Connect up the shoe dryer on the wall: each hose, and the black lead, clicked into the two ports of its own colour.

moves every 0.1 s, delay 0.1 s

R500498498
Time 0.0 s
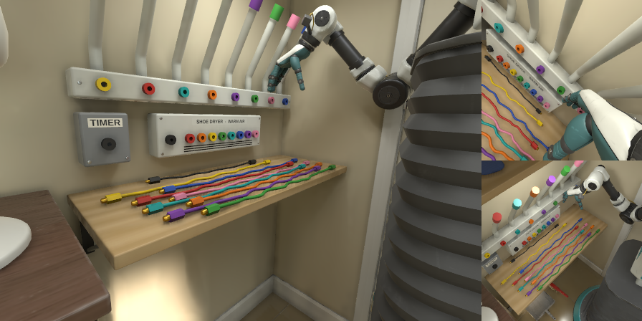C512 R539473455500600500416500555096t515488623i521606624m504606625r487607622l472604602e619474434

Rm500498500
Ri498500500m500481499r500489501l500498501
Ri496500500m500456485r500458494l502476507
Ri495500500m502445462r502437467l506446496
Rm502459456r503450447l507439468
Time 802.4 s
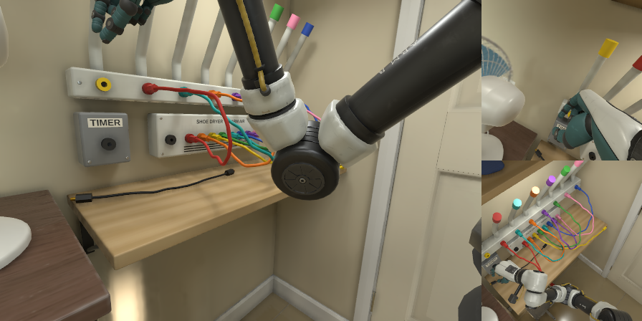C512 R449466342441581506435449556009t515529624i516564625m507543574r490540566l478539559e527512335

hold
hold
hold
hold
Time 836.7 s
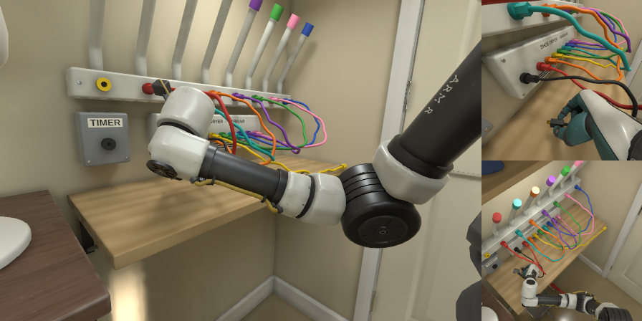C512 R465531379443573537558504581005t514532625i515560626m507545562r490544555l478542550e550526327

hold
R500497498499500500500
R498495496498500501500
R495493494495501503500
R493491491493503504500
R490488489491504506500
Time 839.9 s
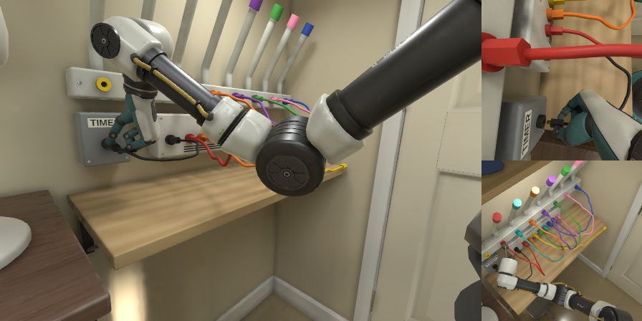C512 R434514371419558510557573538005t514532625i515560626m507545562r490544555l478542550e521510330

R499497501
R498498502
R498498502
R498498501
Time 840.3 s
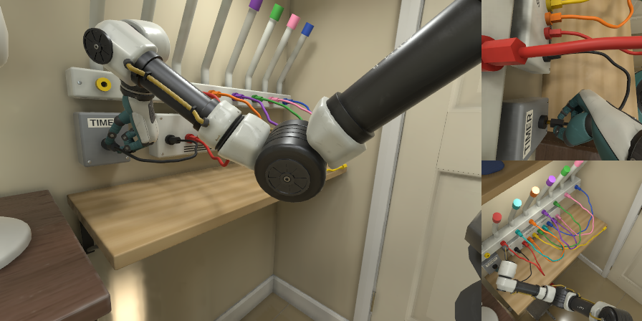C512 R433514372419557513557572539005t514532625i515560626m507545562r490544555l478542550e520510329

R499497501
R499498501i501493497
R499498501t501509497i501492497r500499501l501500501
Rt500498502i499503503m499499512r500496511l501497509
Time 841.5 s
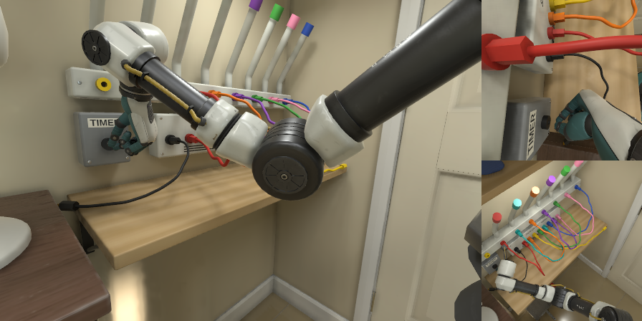C512 R433515372419558512557570543000t515537624i516556625m506544574r490541566l478539559e520511329

R508509491513489496500
R506509490515487496500
R504509491516487496500
R502509492516486495500
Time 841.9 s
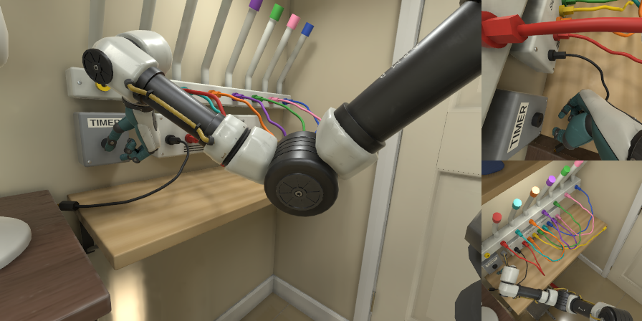C512 R435519369421560510552558563011t515529624i515565625m506544574r490541566l478539559e525517325

R501508492516486495500
R500508492516486495500
R500508492515486496500
R499507492516486496500
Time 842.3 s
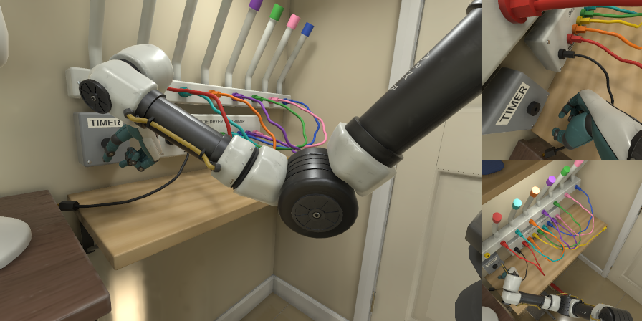C512 R435522366423564508544542580011t515528624i515565625m506544574r490541566l478539559e528521320

R498507492516486496500
R497507492516487495500
R496507493515487495500
R496507492515486495500
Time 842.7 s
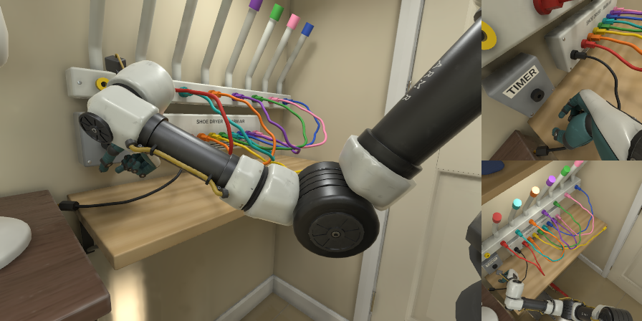C512 R434526363427568508528520594011t515528624i515565625m506544574r490541566l478539559e532525316

R495506492516486496500
R495506492516486496500
R494506492516486496500
R493505492515486496500
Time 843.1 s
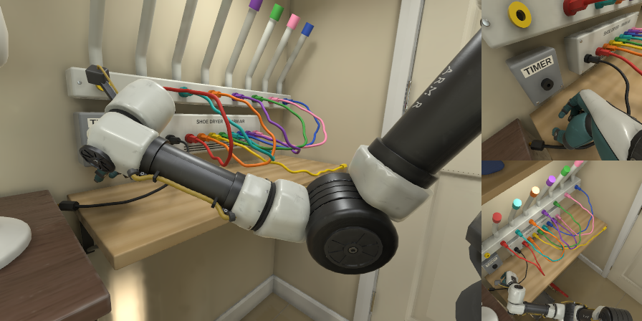C512 R432529361430570509511499599011t515528624i515565625m506544574r490541566l478539559e535527313

R491506491515486496500
R490505490516486496500
R489505490516486495500
R488504490515487496500
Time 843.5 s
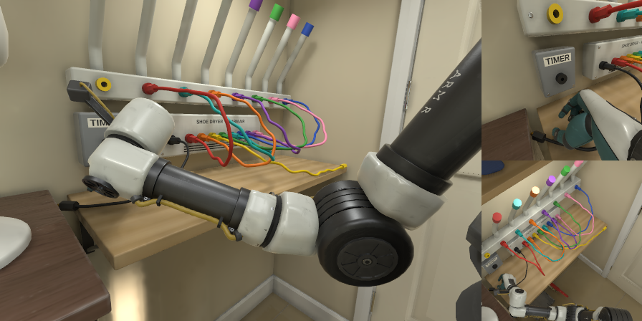C512 R428532358433573510492479597011t515528624i515565625m506544574r490541566l478539559e536529310

R488504491513488496500
R488503491512489497500
R490502493509492497500
R492500494506494499500
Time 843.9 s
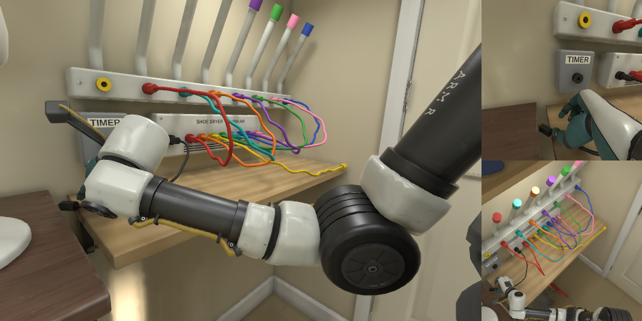C512 R423534355435575513477465591011t515528624i515565625m506544574r490541566l478539559e536529308

R496499496504497499500
R499498498502498500500
R500498499
hold
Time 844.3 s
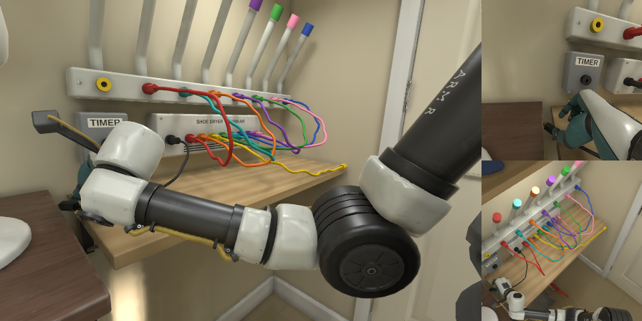C512 R422535354435575513474462589011t515528624i515565625m506544574r490541566l478539559e535529308

hold
hold
hold
R501498500
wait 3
R499500499501500500500
R496503498
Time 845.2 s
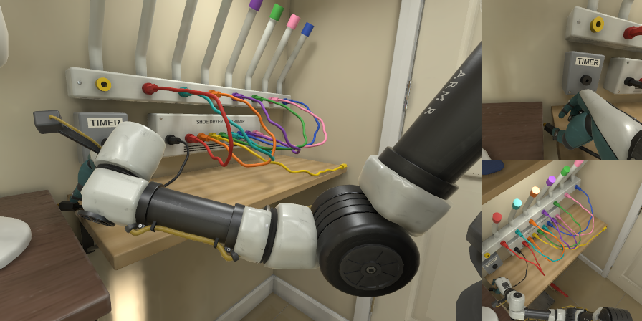C512 R422535355435575513474462589011t515528624i515565625m506544574r490541566l478539559e535529308

R494507497501499500500
R493509497
R494509498501499501500
R496509499
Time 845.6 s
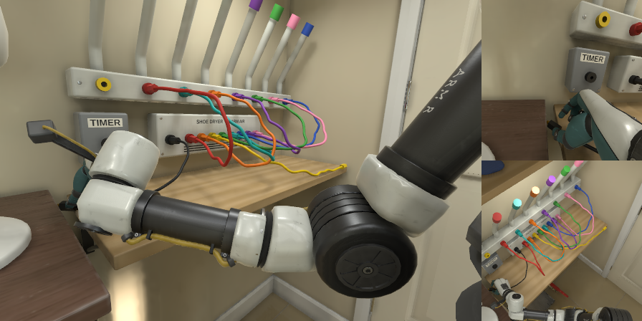C512 R419539354435574513474461588011t515528624i515565625m506544574r490541566l478539559e533528307

R498507499
R499506500
R500504500
R501502501t499501500
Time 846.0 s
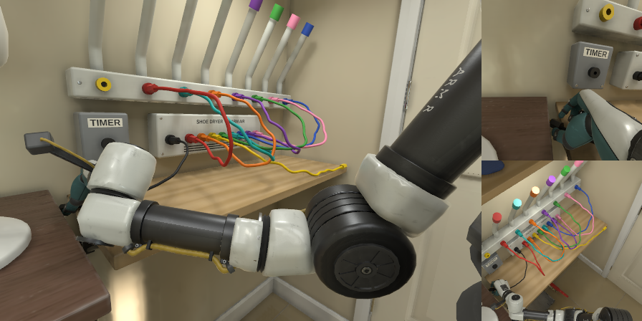C512 R418542354434574513474461588012t516528624i515565625m506544574r490541566l478539559e533528307

hold
hold
Rt498501500
hold
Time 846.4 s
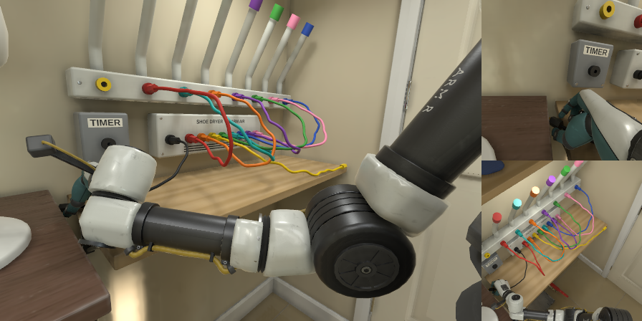C512 R418542354434574513474461588012t515528625i515565625m506544574r490541566l478539559e533528307

hold
Rt498502500
R500499499499501500500
R500500499497502500500
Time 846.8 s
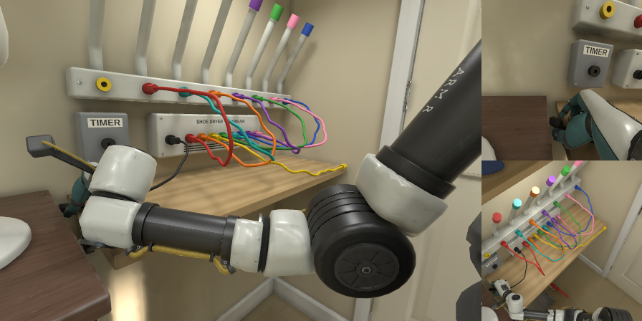C512 R418542355435574513474462589011t514529625i515565625m506544574r490541566l478539559e533528307

R499500499495503500500t499502499
R498500499494503500500t501500500
R498499499495503500500t501499500
R499499500
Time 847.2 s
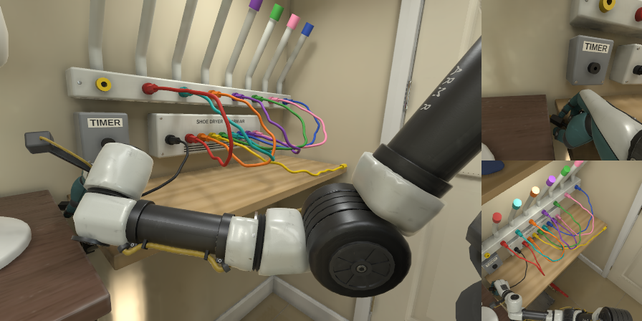C512 R417543355435575511477467592010t514529624i515565625m506544574r490541566l478539559e531528306

hold
hold
hold
hold
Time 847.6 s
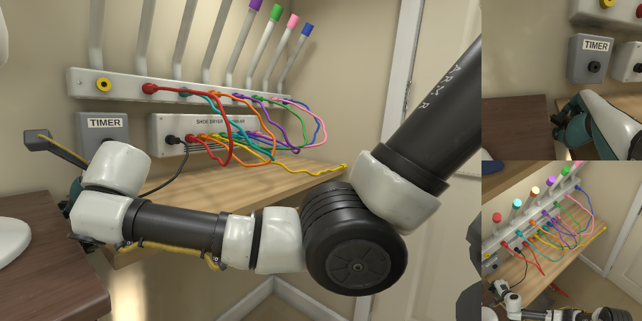C512 R417543355435575511478468592011t514529625i515565625m506544574r490541566l478539559e531527307

R501497500495502500500
R501496500490504500500
R501496501486506500500
R500496501486506500500
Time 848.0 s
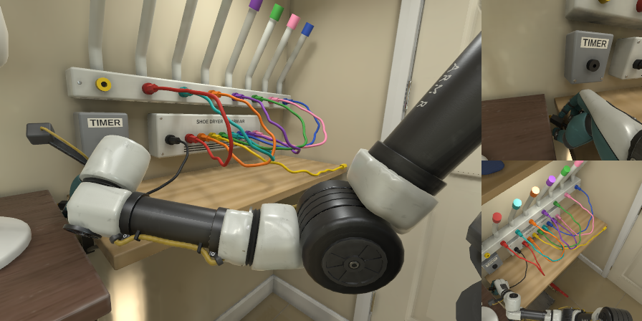C512 R417542355435576504483480596011t514529625i515565625m506544574r490541566l478539559e529527307

R500496501488505500500
R501497500491504500500
hold
hold
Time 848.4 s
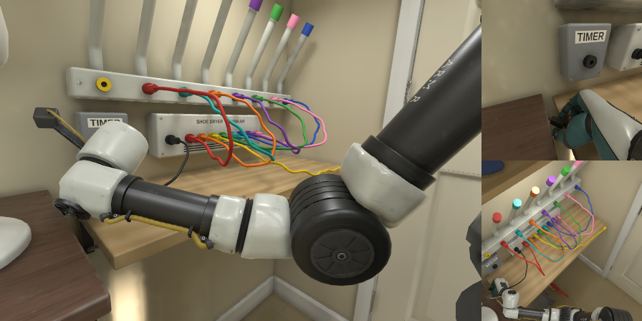C512 R417542355435576500487490599011t514529625i515565625m506544574r490541566l478539559e527525308

hold
R501498499504499500500
R501498499509497500500
R500498498512495500500
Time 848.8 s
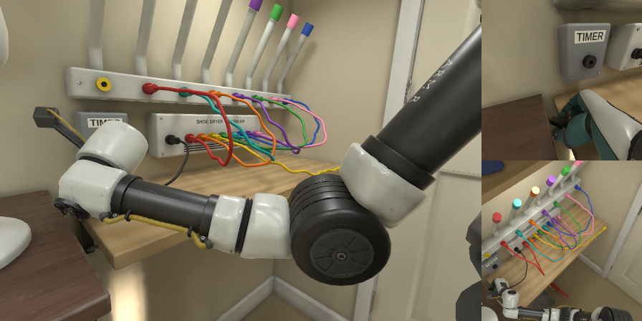C512 R417542355435576502486485598011t514529625i515565625m506544574r490541566l478539559e528526307

R500498498514494499500
R500498498515494499500
R500499498514494500500
R500499498512495500500
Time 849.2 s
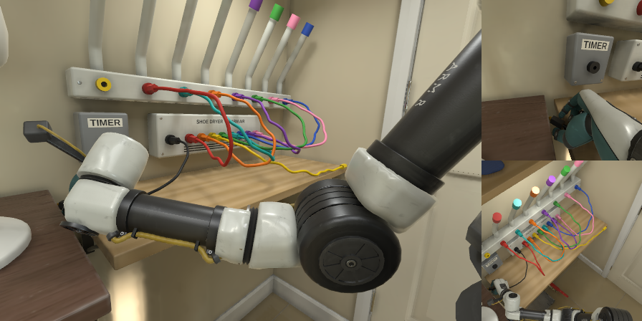C512 R417542355436576512477467592011t514529625i515565625m506544574r490541566l478539559e530527307

R500498498509496500500
hold
hold
hold
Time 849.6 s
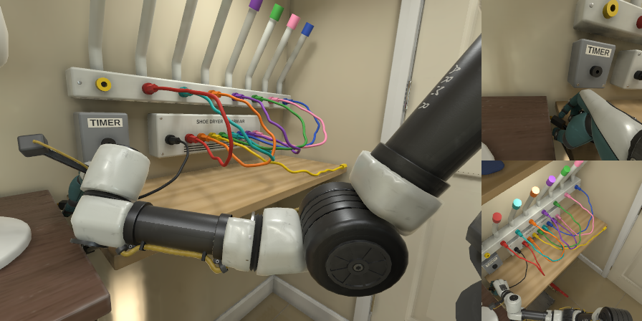C512 R417542355436575515475461589011t514529625i515565625m506544574r490541566l478539559e531527306

R502498499t500506500i500495500
R503498499
Ri501495500
Rt501503499i501496499
R501497500t501507497i501492497m500500498r500500499l501501499
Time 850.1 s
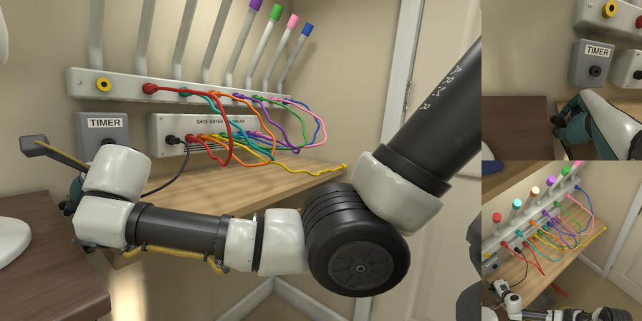C512 R418542355436575515475461589006t515532625i516562626m506544574r490541566l478539559e532528306

Rt502512496i502487496m500500497r500500497l501501497
Rt501513496i502487496
Ri502488496m500500497r500500497l501500497
Rm500500497r500500497l500500498
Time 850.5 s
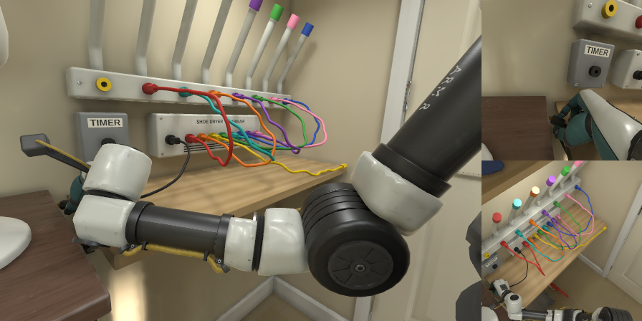C512 R418542355436575515475461589004t515533624i516561625m506544571r490541563l479540556e532528307

Rm500500497l500500498
Rm500500497r500500497l500500498
hold
Rt502513496m500500497r500501497l500501498
Rt503520493i503481493m500500497
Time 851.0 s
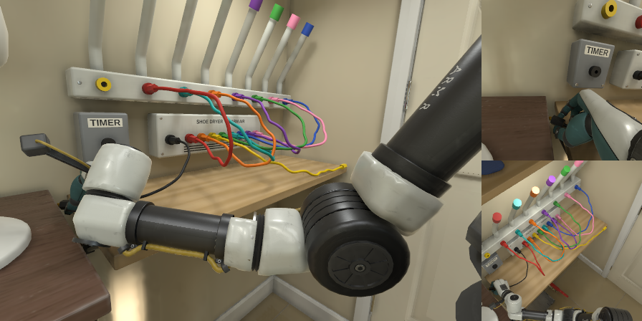C512 R418542355436575515475461589005t515533624i516561625m506544567r490540559l479540553e532528307

Rt504528489i505474488
R502496499t504528488i505473487m500501497r500501499l500501499
R504492500499501501500
R509486502497502501500r499501499l500501499
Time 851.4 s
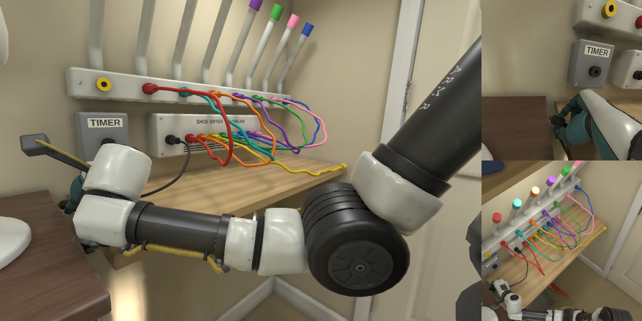C512 R418541355435575515475462589003t515534624i516560625m506545563r490542557l478541552e532528307

R514481504494504502500i505472487r499501499
R516480504494505502500
R513485503494504502500
R508491502496503501500
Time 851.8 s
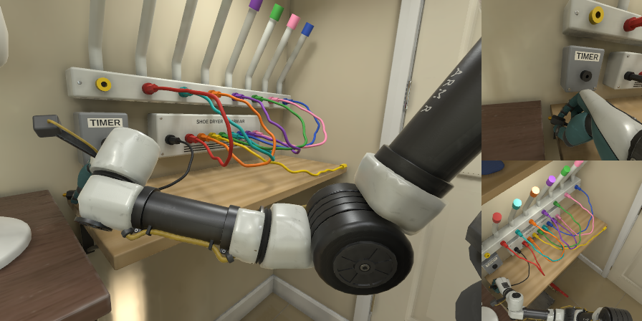C512 R423535357434574513481468593003t515535624i517561625m506545563r490543556l478542551e535528309

R504495501
hold
hold
R504497500499501501500
R508496502496503501500
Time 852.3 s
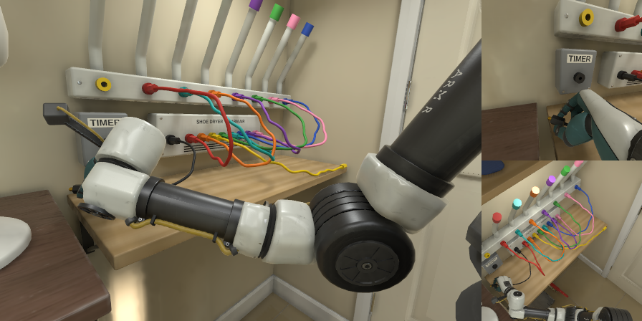C512 R424534357434574512483469594003t515535624i517561625m506545563r490543556l478542551e535529309

R513494505493505502500
R515492507491507503500
R517492508488508504500
R517491508486510504500
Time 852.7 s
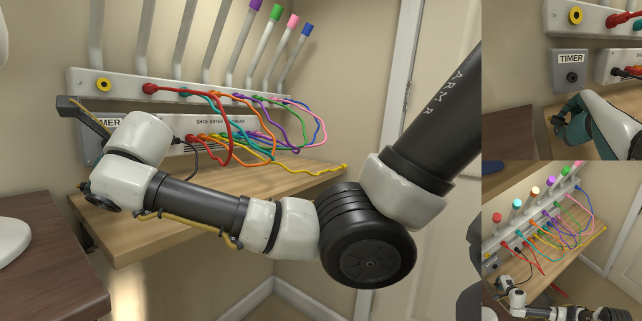C512 R428533359432573510490478597003t515535624i517561625m506545563r490543556l478542551e538529312

R516490508485511504500
R514489507485511504500
R513489506485511505500
R512489506484511505500
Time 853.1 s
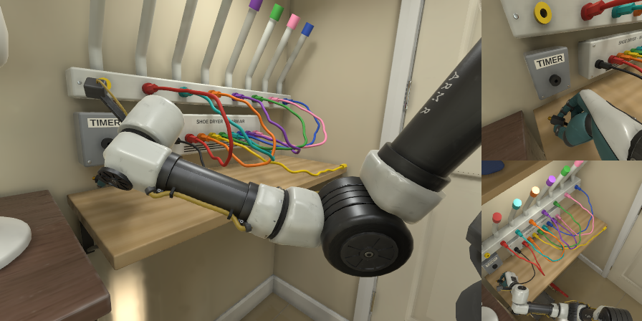C512 R433530362429570505504497600003t515535624i517561625m506545563r490543556l478542551e539528316

R510490505484511505500t505527489
R509489505484511504500
R507489504485511504500
R506488503485511504500
